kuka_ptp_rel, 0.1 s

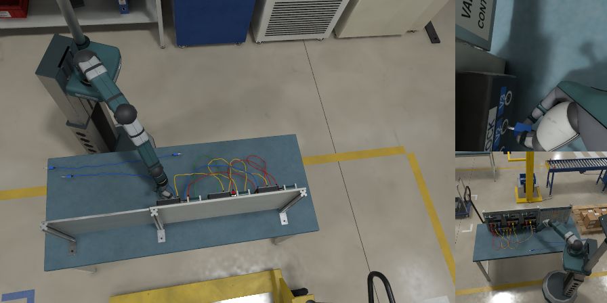R joints 41 82 71 -5 152, 581 -454 951, 84 -37 -39, -45 -10 -89, 2, tips 15 33 124, 16 56 126, 6 45 63. Torso joints 936. Base. Camera 747 -864 2802, 3 38 -92, 98 19 11

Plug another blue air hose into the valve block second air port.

PTP_REL {A1 -0.06, A2 -0.14, A3 0.10, A4 0.22, A5 -0.08}
GRIP(0.0)
SET_thumb({thumb_x 0.5, thumb_y 3.1, thumb_z -1.6})
SET_index({index_x 0.9, index_y -3.4, index_z -2.0})
